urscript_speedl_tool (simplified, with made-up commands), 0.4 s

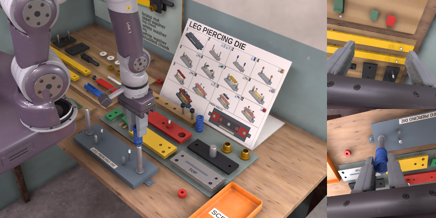R -74 754 892, 0 100 0, -70 0 71, 24. L -519 771 1508, 0 100 0, -71 0 71, 94. Base. Camera 934, 0 61 79, 100 0 0

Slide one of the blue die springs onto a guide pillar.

right: speedl(in_tool([-0.003, -0.002, 0.039, -0.01, 0.02, -0.02]), a=5)
right: rq_move(253)
left: speedl(in_tool([0.000, 0.000, 0.000, 0.00, 0.00, 0.00]), a=5)
left: rq_move(0)
set_base([0.000, 0.000, 0.000])
